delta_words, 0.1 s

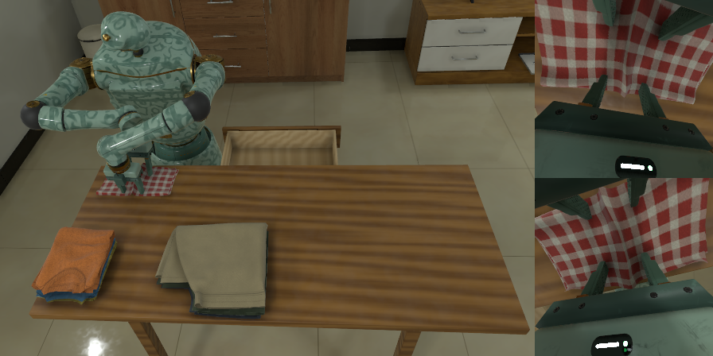R -526 1052 1122, -3 98 -20, -99 0 14, 59. L -537 1053 1034, 1 100 9, 99 0 -14, 56. Base. Camera 1827, -5 70 71, 100 7 0

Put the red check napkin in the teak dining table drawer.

R down 5 near 1 tipaway 0 close 8 L down 5 tipaway 1 close 8 B500500500
